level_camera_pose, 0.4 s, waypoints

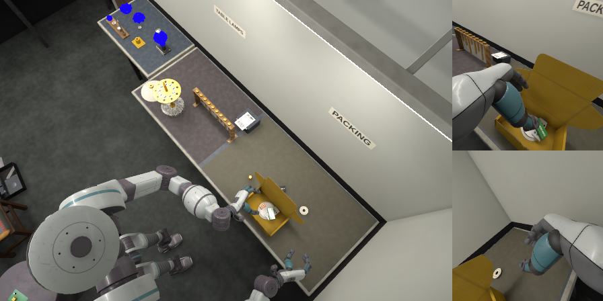R 335 1522 2, 33 57 75, 92 -2 -39, 45, tips 21 26 153, 30 91 155, 6 91 154. L 128 1490 264, 72 70 -4, -5 -1 -100, 88, tips 21 -5 154, 30 -112 155, 6 -115 155. Base. Camera 1711, -2 94 35, 100 2 0
R584880251533557575592498461045t500500500i500500500m500500500 L532873316572570496495499400088t500500500i500500500m500500500 B500500500

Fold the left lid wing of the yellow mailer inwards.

R585873263510554584599496490045 L526864338580555478473500404058t500485500i500518500m500518500
